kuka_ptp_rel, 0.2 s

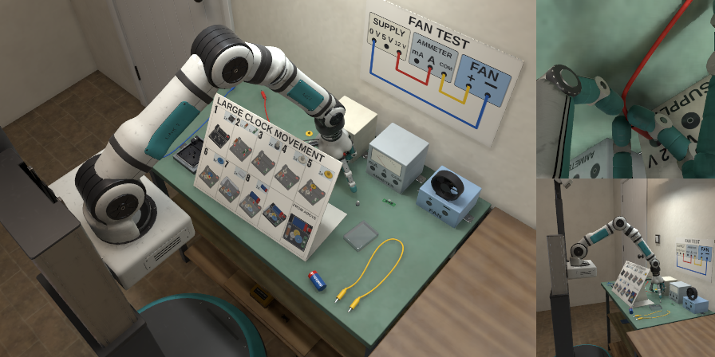R joints 11 51 93 3 26 -11, 662 -108 833, 17 -1 -99, 98 -5 17, 9, tips 0 -17 131, 102 -33 138, 8 4 133, -9 7 134, -101 -33 138. Torso joints 727. Base. Camera -138 -749 2051, 40 48 -78, 71 -70 -6

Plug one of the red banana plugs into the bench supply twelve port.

PTP_REL {A1 0.17, A2 -0.61, A3 2.06, A4 2.26, A5 -4.70, A6 -2.28}
GRIP(0.0)
